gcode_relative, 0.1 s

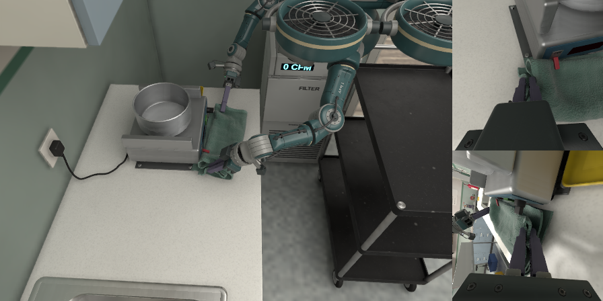R 399 207 942, 18 85 -50, 14 -53 -84, 6. L 417 480 948, 61 -20 -77, -19 -98 10, 6. Camera 338 1072 1796, 4 -62 -79, -100 -5 0

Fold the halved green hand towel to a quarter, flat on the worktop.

T1 G91 G1 X0.0 Y0.0 Z0.0 A0.0 B0.0 C0.0 S6.9
T2 G91 G1 X-0.3 Y0.5 Z-1.8 A-0.3 B0.8 C-0.2 S5.2
